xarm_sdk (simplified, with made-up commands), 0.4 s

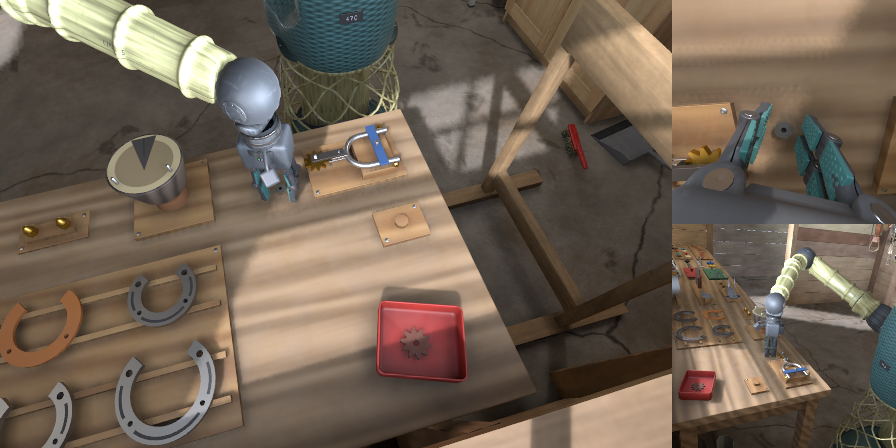R 649 -244 873, 0 0 -100, -29 -96 0, 43. Base. Camera 1059 -192 1452, -46 6 -88, 20 98 -4
arm.set_servo_cartesian([648.5, -244.2, 873.2, -179.9, 0.2, -17.1])
arm.set_gripper_position(324)
base.move(0.0, 0.0, 0.0)

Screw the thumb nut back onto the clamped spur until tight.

arm.set_servo_cartesian([648.4, -243.6, 870.1, -179.9, 0.2, -17.1])
arm.set_gripper_position(20)
base.move(-0.1, 0.0, 0.0)
